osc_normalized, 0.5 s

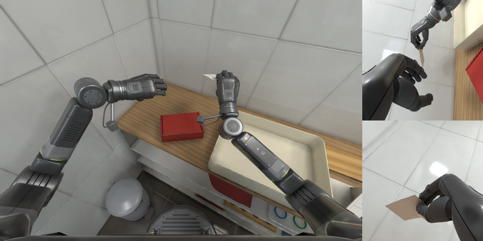R 579 -157 1106, 97 -1 -25, 25 0 97, 0, tips 16 44 123, 21 55 125, 5 55 124, -12 52 121, -27 53 109. L 496 93 1096, 67 -26 -69, -1 93 -36, 34, tips 15 -22 124, 21 -71 125, 4 -72 125, -12 -72 122, -28 -74 109. Base. Head 0 50. Camera 71 -1 1451, 64 0 -77, 0 -100 0

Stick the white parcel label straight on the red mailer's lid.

[-0.260, 0.486, -0.539, -0.001, -0.048, -0.129, 1.00, 0.000, 0.000, 0.000, 0.000, 0.000, 0.000, 0.000, 0.000, 0.000, 0.000, 0.000, 0.000, 0.000, 0.000, 0.000, -0.002, 0.009, 0.000, 0.000, 0.000, 0.000, 0.29, 0.000, 0.000, 0.000, 0.000, 0.000, 0.000, 0.000, 0.000, 0.000, 0.000, 0.000, 0.000, 0.000, 0.000, 0.000, 0.000, 0.000, 0.000, 0.000, 0.000]
